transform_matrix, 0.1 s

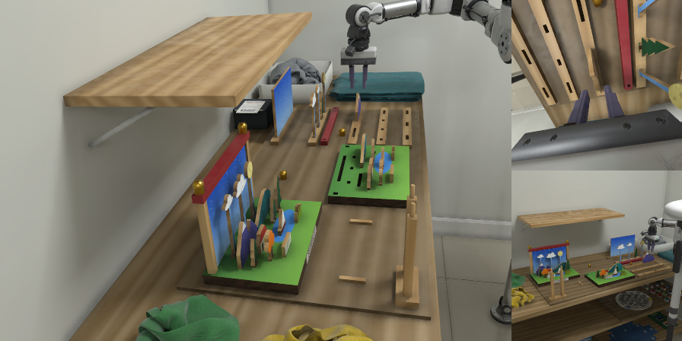R 688 -148 126, 0 0 -100, 100 3 0, 28. Base. Camera 513 1434 635, 30 -84 -45, -95 -29 -9
matrix: -0.032 1.000 0.002 0.688 0.999 0.032 0.004 -0.148 0.004 0.003 -1.000 0.126; gripper: 0.028
base: 0.000 0.000 0.000

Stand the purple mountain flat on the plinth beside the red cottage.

matrix: -0.031 1.000 0.003 0.688 1.000 0.031 0.003 -0.146 0.003 0.003 -1.000 0.117
